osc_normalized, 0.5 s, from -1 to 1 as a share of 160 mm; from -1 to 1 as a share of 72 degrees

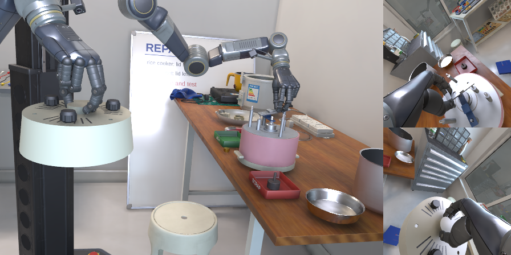R 409 -268 306, 0 0 -100, 99 15 0, 32, tips 14 23 124, 23 70 125, 7 71 125, -10 43 56, -22 42 51. L 492 506 209, 0 0 -100, -75 66 0, 15, tips 15 -32 124, 24 -61 125, 6 -63 126, -10 -43 56, -22 -42 51. Base. Camera 927 -674 460, -53 80 -28, 81 58 9

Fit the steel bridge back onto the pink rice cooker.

[0.000, 0.000, 0.000, 0.000, 0.000, 0.000, 0.65, 0.000, 0.000, 0.000, 0.000, 0.000, 0.000, 0.000, 0.000, 0.000, 0.000, 0.000, 0.000, 0.000, 0.000, 0.000, -0.004, 0.005, -0.035, 0.000, 0.000, 0.000, 0.99, 0.000, 0.000, 0.000, 0.000, 0.000, 0.000, 0.000, 0.000, 0.000, 0.000, 0.000, 0.000, 0.000, 0.000, 0.000, 0.000, 0.000, 0.000]
